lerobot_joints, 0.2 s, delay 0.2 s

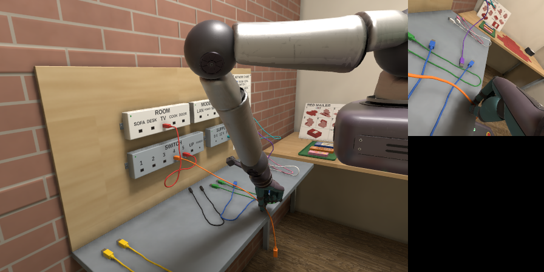R joints -36 89 -33 108 14 3 113, 385 -121 842, 8 -1 -100, -10 -99 1, 0, tips 15 41 125, 16 53 126, 6 43 74, -10 40 66, -22 39 60. Torso joints 908. Base. Camera 80 568 1278, 61 -76 -24, -79 -62 -4
{"j1.pos": -35.8, "j2.pos": 89.5, "j3.pos": -32.9, "j4.pos": 108.4, "j5.pos": 14.2, "j6.pos": 2.6, "j7.pos": 112.6, "grip.pos": 0, "thumb_x.pos": 15.5, "thumb_y.pos": 40.6, "thumb_z.pos": 124.9, "index_x.pos": 16.4, "index_y.pos": 52.8, "index_z.pos": 125.9, "middle_x.pos": 6.2, "middle_y.pos": 43.5, "middle_z.pos": 74.4, "ring_x.pos": -9.8, "ring_y.pos": 40.1, "ring_z.pos": 65.8, "little_x.pos": -21.7, "little_y.pos": 39.0, "little_z.pos": 59.7, "t1.pos": 907.8, "forward.pos": 0.0, "left.pos": 0.0, "turn_left.pos": 0.0}

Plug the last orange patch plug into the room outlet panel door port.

{"j1.pos": -35.8, "j2.pos": 89.5, "j3.pos": -32.9, "j4.pos": 108.4, "j5.pos": 14.2, "j6.pos": 2.6, "j7.pos": 112.6, "grip.pos": 0, "thumb_x.pos": 16.3, "thumb_y.pos": 55.8, "thumb_z.pos": 119.6, "index_x.pos": 18.6, "index_y.pos": 38.4, "index_z.pos": 120.2, "middle_x.pos": 6.3, "middle_y.pos": 43.5, "middle_z.pos": 72.4, "ring_x.pos": -9.8, "ring_y.pos": 40.1, "ring_z.pos": 63.8, "little_x.pos": -20.7, "little_y.pos": 39.0, "little_z.pos": 57.7, "t1.pos": 907.8, "forward.pos": 0.0, "left.pos": -0.1, "turn_left.pos": 0.0}
